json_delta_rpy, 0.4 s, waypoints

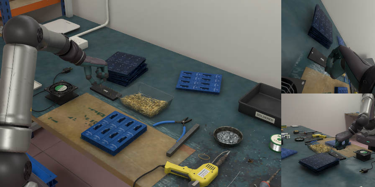R 608 252 43, 2 -35 -94, 99 -14 7, 0, tips 17 40 107, 19 51 108, 6 45 63, -10 42 56, -22 42 51. Base. Camera -263 -746 821, 63 57 -53, 67 -74 -1

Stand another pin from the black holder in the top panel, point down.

{"arm": {"position": {"x": -52.9, "y": -154.0, "z": 23.8}, "rotation": {"roll": 0.5, "pitch": 1.4, "yaw": 1.3}, "thumb": {"thumb_x": 3.4, "thumb_y": 21.5, "thumb_z": -16.2}, "index": {"index_x": 4.5, "index_y": -20.2, "index_z": -17.2}, "middle": {"middle_x": 0.0, "middle_y": -0.4, "middle_z": 0.4}, "ring": {"ring_x": -0.5, "ring_y": -0.5, "ring_z": 0.7}, "little": {"little_x": 0.4, "little_y": 0.0, "little_z": -0.1}}, "base": {"forward": -0.2, "left": 0.0, "turn_left": 0.0}}
